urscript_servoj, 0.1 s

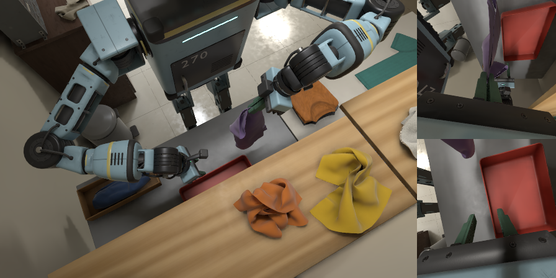R joints 79 62 -84 125 84 -64 -30, 357 -195 183, 1 38 -92, 100 0 1, 45. L joints 103 33 -77 115 -67 76 -32, 338 15 385, -22 -47 -85, 91 -42 0, 3. Torso joints 500. Base. Camera 610 -234 1045, -35 13 -93, 47 88 -6
servoj([1.3782, 1.0841, -1.4623, 2.1757, 1.4584, -1.1217, -0.5228]) # right
rq_move(152) # right
servoj([1.7955, 0.5679, -1.3356, 1.9987, -1.1666, 1.3185, -0.5671]) # left
rq_move(249) # left
set_torso([0.500])
set_base([0.000, 0.000, 0.0000])

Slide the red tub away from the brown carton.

servoj([1.3639, 1.1571, -1.4156, 2.1796, 1.5876, -1.0583, -0.6313]) # right
servoj([1.7861, 0.5223, -1.3272, 1.9381, -1.1305, 1.3782, -0.6846]) # left
rq_move(246) # left
